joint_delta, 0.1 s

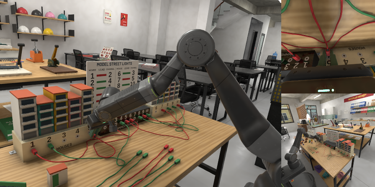R joints -27 52 71 -25 32 46, 731 220 49, 50 0 -86, 0 100 0, 12. Torso joints 323. Base. Camera 50 663 466, 66 -71 -26, -71 -70 8

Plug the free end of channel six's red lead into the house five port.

R504509478516511481488 B500500500
